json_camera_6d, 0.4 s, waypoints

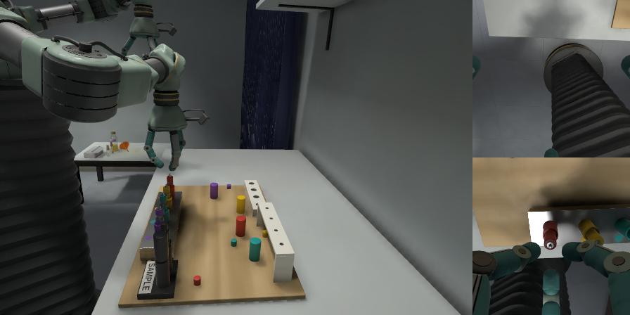R -172 14 730, -4 95 32, -45 27 -85, 26, tips 0 -21 147, 18 11 146, -18 10 146. L -303 -308 964, -4 94 33, 61 29 -74, 142, tips 0 82 147, 71 -41 147, -71 -41 147. Base. Camera 400, 4 -94 -33
{"right": {"position": [-0.172, 0.014, 0.730], "rotation": [0.894, 0.177, -0.413, -0.447, 0.273, -0.852], "gripper": 0.026, "thumb": [0.000, -0.021, 0.147], "index": [0.018, 0.011, 0.146], "middle": [-0.018, 0.010, 0.146]}, "left": {"position": [-0.303, -0.308, 0.964], "rotation": [0.792, -0.169, 0.587, 0.609, 0.286, -0.740], "gripper": 0.142, "thumb": [0.000, 0.082, 0.147], "index": [0.071, -0.041, 0.147], "middle": [-0.071, -0.041, 0.147]}, "base": [0.000, 0.000, 0.000]}

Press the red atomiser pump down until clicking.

{"right": {"position": [-0.172, 0.021, 0.733], "rotation": [0.894, 0.176, -0.412, -0.447, 0.274, -0.852], "gripper": 0.009, "thumb": [0.000, -0.011, 0.146], "index": [0.010, 0.005, 0.146], "middle": [-0.009, 0.006, 0.146]}, "left": {"position": [-0.303, -0.308, 0.964], "rotation": [0.792, -0.169, 0.587, 0.609, 0.285, -0.740], "gripper": 0.142, "thumb": [0.000, 0.082, 0.147], "index": [0.071, -0.041, 0.147], "middle": [-0.071, -0.041, 0.147]}, "base": [0.000, 0.000, 0.000]}
